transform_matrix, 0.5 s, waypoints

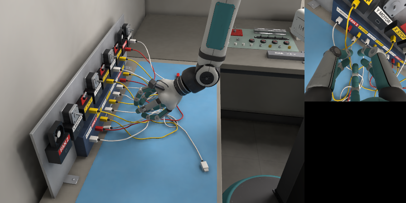R 657 -49 110, 75 -24 -62, -48 -84 -25, 30, tips 0 -23 147, 22 -7 147, 13 19 147, -13 19 146, -22 -7 146. Camera 723 708 688, -10 -80 -59, -99 14 -1
matrix: 0.460 -0.475 0.750 0.657 -0.477 -0.845 -0.242 -0.049 0.749 -0.246 -0.615 0.110; gripper: 0.030; thumb: 0.000 -0.023 0.147; index: 0.022 -0.007 0.147; middle: 0.013 0.019 0.147; ring: -0.013 0.019 0.146; little: -0.022 -0.007 0.146

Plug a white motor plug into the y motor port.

matrix: 0.601 -0.191 0.776 0.651 -0.304 -0.953 0.001 -0.063 0.739 -0.236 -0.630 0.088; index: 0.022 -0.008 0.147; middle: 0.014 0.019 0.147; ring: -0.013 0.018 0.146
